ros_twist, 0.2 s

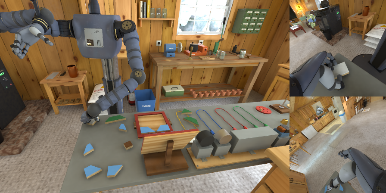R 530 -55 1310, 53 67 -52, 71 -69 -17, 96, tips 15 -12 123, 21 106 124, 4 106 125, -13 107 122, -28 104 102. L 379 29 812, -38 6 -92, 15 99 0, 21, tips 16 -20 107, 17 -70 107, 6 -43 71, -9 -41 63, -22 -39 57. Base. Camera 1040 457 1428, -85 -10 -51, -13 99 2

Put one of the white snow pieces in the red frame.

right_twist: {linear: {x: 0.000, y: 0.000, z: 0.000}, angular: {x: 0.00, y: 0.00, z: 0.00}}
right_gripper: {position: 0.096}
right_thumb: {thumb_x: 0.000, thumb_y: 0.000, thumb_z: 0.000}
right_index: {index_x: 0.000, index_y: 0.000, index_z: 0.000}
right_middle: {middle_x: 0.000, middle_y: 0.000, middle_z: 0.000}
right_ring: {ring_x: 0.000, ring_y: 0.000, ring_z: 0.000}
right_little: {little_x: 0.000, little_y: 0.000, little_z: 0.000}
left_twist: {linear: {x: -0.003, y: 0.003, z: 0.047}, angular: {x: 0.00, y: 0.00, z: 0.04}}
left_gripper: {position: 0.006}
left_thumb: {thumb_x: 0.001, thumb_y: -0.003, thumb_z: -0.004}
left_index: {index_x: -0.003, index_y: -0.002, index_z: 0.004}
left_middle: {middle_x: 0.000, middle_y: 0.000, middle_z: -0.012}
left_ring: {ring_x: -0.005, ring_y: 0.000, ring_z: -0.012}
left_little: {little_x: 0.004, little_y: -0.005, little_z: -0.006}
cmd_vel: {linear: {x: 0.000, y: 0.000}, angular: {z: 0.00}}
